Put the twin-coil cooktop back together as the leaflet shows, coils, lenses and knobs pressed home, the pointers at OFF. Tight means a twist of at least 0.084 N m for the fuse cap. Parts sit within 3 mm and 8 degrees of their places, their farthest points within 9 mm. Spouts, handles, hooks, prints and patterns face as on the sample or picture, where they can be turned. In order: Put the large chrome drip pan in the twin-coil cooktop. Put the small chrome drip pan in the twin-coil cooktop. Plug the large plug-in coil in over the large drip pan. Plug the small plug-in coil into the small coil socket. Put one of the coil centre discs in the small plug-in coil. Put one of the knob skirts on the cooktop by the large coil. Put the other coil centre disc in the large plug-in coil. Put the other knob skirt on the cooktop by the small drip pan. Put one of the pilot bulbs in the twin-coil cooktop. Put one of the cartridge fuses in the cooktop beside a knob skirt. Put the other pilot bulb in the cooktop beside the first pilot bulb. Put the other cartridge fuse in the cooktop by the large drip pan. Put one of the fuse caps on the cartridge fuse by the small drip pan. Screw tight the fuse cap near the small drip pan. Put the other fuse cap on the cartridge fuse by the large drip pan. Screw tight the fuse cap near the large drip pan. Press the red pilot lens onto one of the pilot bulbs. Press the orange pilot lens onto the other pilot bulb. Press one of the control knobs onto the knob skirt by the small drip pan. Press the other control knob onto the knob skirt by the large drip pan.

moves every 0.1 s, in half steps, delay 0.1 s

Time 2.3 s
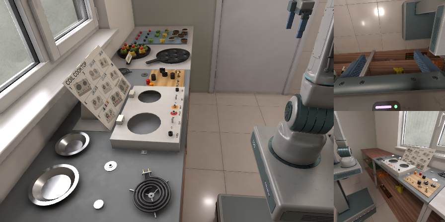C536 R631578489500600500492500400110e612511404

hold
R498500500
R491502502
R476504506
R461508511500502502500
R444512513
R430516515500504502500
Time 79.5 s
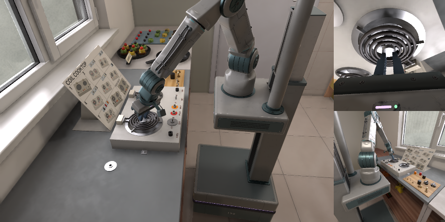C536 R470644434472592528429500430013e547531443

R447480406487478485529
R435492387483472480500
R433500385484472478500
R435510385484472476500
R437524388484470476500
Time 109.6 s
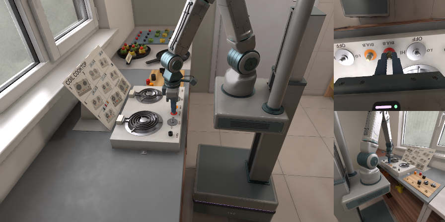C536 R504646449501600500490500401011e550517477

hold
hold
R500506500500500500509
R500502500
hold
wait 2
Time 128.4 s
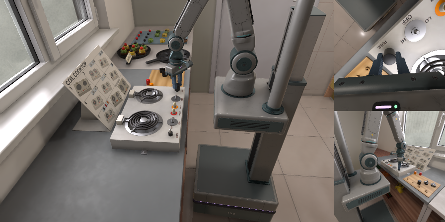C536 R509644497501600500424500435028e559513494

R498500500500612500500
R498500500500612500500
R498500500500612500500
R498500500500610500500
R498500500500610500500
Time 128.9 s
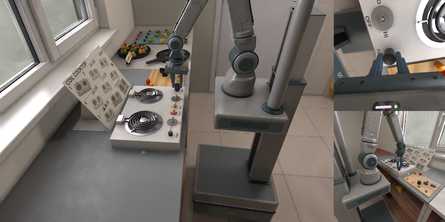C536 R509644497500600499405501530028e559513491

R500500500500612500500
R500500500500612500500
R500500500500612500500
R500500500500604500500
R500500500500566500500
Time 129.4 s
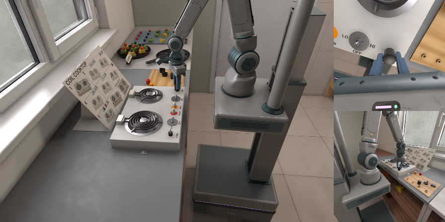C536 R509644497500600500475500597028e559513488

hold
R500500500500504500500
hold
hold
R498500500500474500511
R498500500500446498500
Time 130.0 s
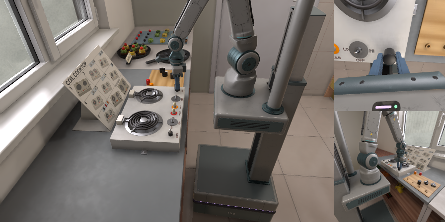C536 R509644497500600500494500600028e559513487

R498500500500420500500
R500500500500402500500
R502500500500396500500
R500500500500394500500
R500500500500394500500
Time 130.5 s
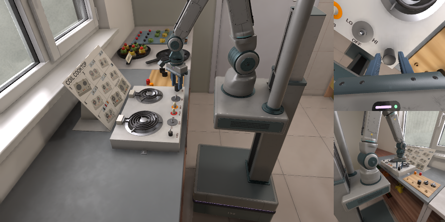C536 R509644497500600500430500571039e558513489

R500500498500394500500
R500500498500394500500
R500500500500394500500
R502500500500394500500
R502500500500394500500
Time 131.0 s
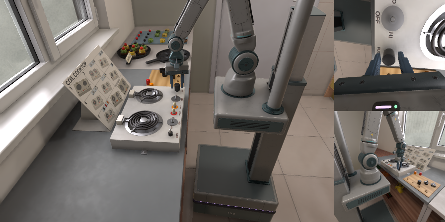C536 R509644497500600500402500482039e559513492

R500500500500394500500
R500500500500394500500
R500500500500394500500
R500500500500394500500
R500500500500394500500
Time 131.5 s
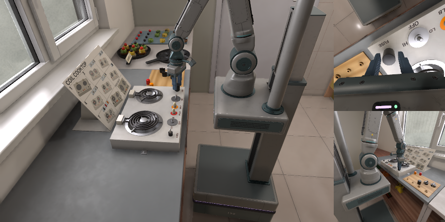C536 R509644497500600500458500409039e559513494

R500500502500392500500
R500500502500394500500
R500500500500394500500e500502518
R500500500500394500500
R500500502500394500500
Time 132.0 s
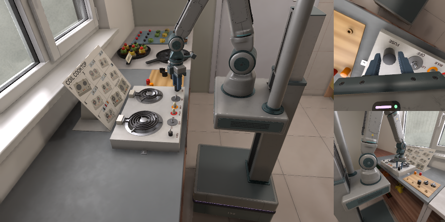C536 R509644497500600500552500414039e559513497

R500500500500394500500
R500500500500398500500
R500500500500424500500
R500500500500454500485
hold
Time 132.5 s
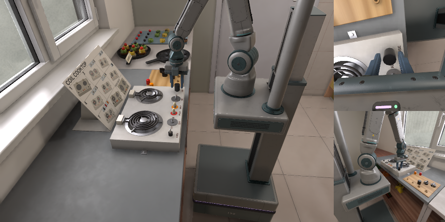C536 R509644497501600500599499486039e559514500

R500500500500504500500
R498500500500536500500
R500500500500566500500
R500500500500590500500
R500500500500602500500
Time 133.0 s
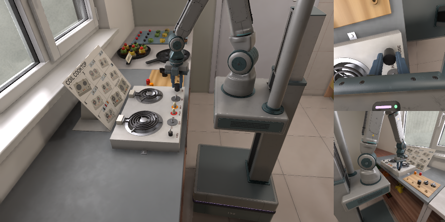C536 R509645497500600500595500470028e559514500

R500500500500606500500
R500500500500606500500
R500500500500606500500
R500500500500608500500
R500500500500608500500
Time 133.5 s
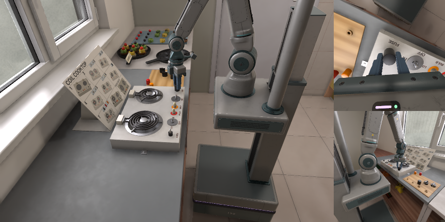C536 R509645497500600500531500405028e559513497

R498500500500608500500
R498500500500606500500
R498500500500606500500
R498498500500606500500
R498498500500608500500
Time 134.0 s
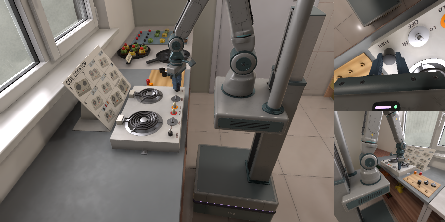C536 R509645497500600500439500421028e559513494

R498498500500608500500
R498498500500608500500
R498498500500606500500
R498498500500606500500
R498498500500608500500
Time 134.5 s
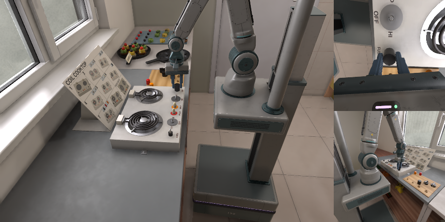C536 R509645497500600500400500506028e559513491

R498498500500608500500
R498498500500606500500
R498498500500606500500
R498498500500608500500
R498498500500600500500
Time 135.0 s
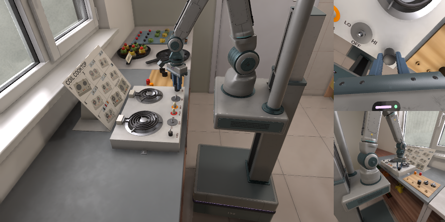C536 R509645497500600500449500586028e558514488

R498498500500564500500
hold
R498498500500504500500
hold
hold
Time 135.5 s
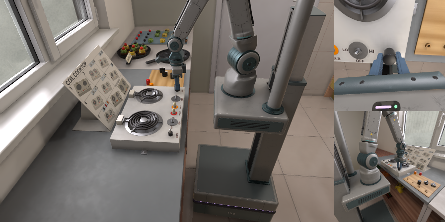C536 R509645497501600501495499600028e558514487

R498498500500474500511
R498498500500444500500
R500498500498418500500
R502500500498402500500
R500500500500394500500
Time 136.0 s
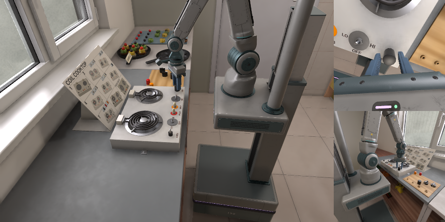C536 R509645497500600500453500588039e558514488

R500500500500394500500
R500500500500394500500
R502500500500394500500
R500500498500394500500
R500500498500394500500
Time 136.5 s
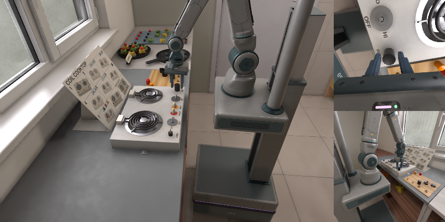C536 R509645497500600500401500512039e559513490

R500500500500394500500
R502500502500394500500
R502500500500394500500
R500500500500394500500
R500500500500394500500
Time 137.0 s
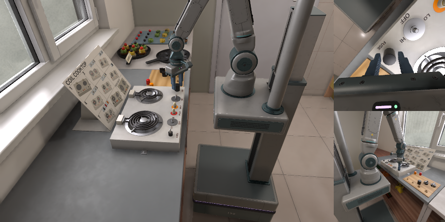C536 R509645497500600500434500425039e559513493

R500500500500394500500
R500500500500394500500
R500500500500394500500
R500500502500394500500e500502518
R500500502500394500500
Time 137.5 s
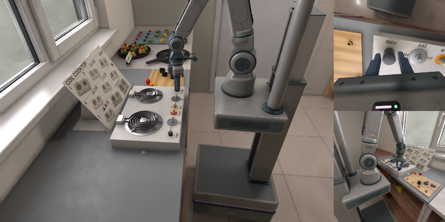C536 R509645497500600499524500403039e559513495

R500500502500394500500
R500500498500394500500
R500500500502394500500
R500500502502400500500
R500500500500424500500
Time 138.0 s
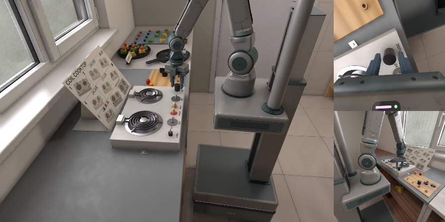C536 R509645497500600500593500464039e559514499

R500500500500454500485
hold
R500500500500504500500
R500500500500536500500
R500500500500566500500
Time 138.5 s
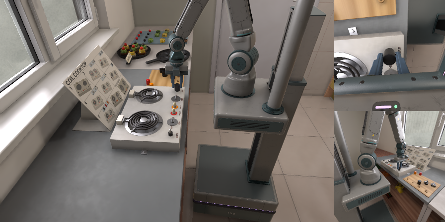C536 R509645497500600500599500488027e559514500

R500500500498588500500
R500500500498600500500
R500500500500606500500
R500500500500608500500
R500500500500608500500
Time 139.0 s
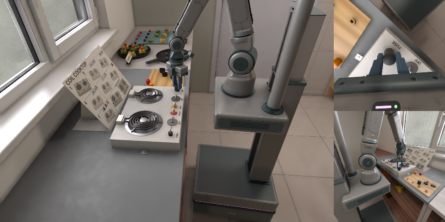C536 R509645497500600500556500417027e559514498

R500500500500608500500
R498500500500606500500
R498500500500606500500
R498500500500608500500
R498500500500608500500
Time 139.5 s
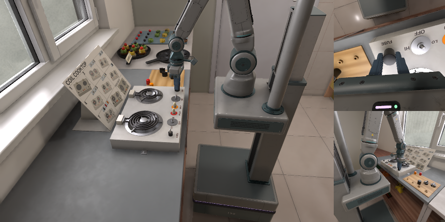C536 R509645497500600500463500407027e559514495

R498500500500606500500
R498500500500606502500
R498500500500608502500
R498500500500608500500
R498500500500608500500
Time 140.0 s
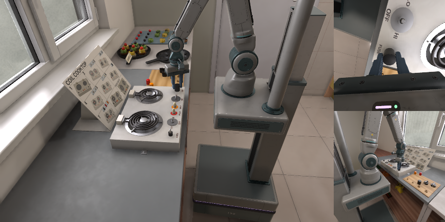C536 R509645497500600500402500478027e558514492

R498500500500606502500
R498500500500606502500
R498498502500606500500
R500498502500608500500
R500498502500608502500
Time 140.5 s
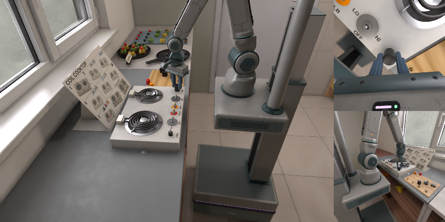C536 R509645497501600500427501568027e558514489

R500498502500608500500
R500498502500600500500
R500498500502564500500
hold
hold
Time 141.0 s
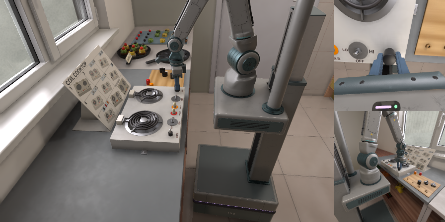C536 R509645497500600500496500600027e557514487

R500498500500500500500
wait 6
R500496500
hold
hold
R500496500500474500512
R500496500500446500500
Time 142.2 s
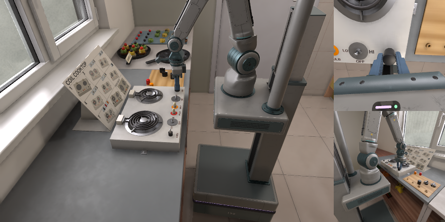C536 R509645497500600500494500600027e558514487

R500498500500420500500
R500500500500404500500
R500500500500396500500
R502500500500394500500
R502500500500394500500
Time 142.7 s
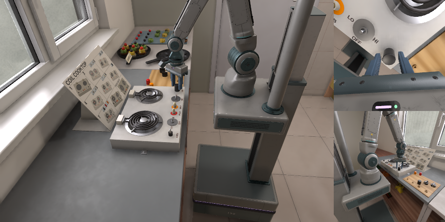C536 R509645497500600500424500565039e558514489

R500500500500394500500
R500500500500394500500
R500500500500394500500
R500500500500396500500
R500500500500396500500
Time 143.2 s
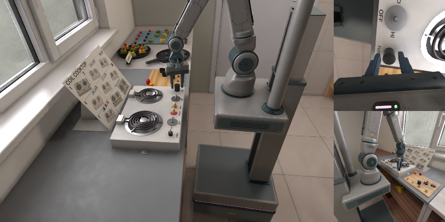C536 R509645497500600500403500475039e559513491

R502500500500394500500
R502500500500394500500
R500500500500394500500
R500500500500394500500
R500500500500394500500e498500518
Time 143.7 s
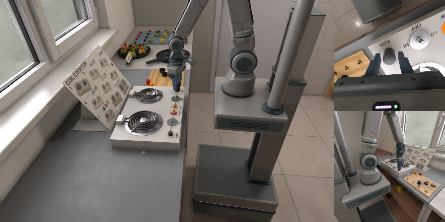C536 R509645497500600500465500406039e559513494

R500500500500394500500
R500500502500394500500
R500500500500394500500
R500500500500396500500
R500500502500396500500
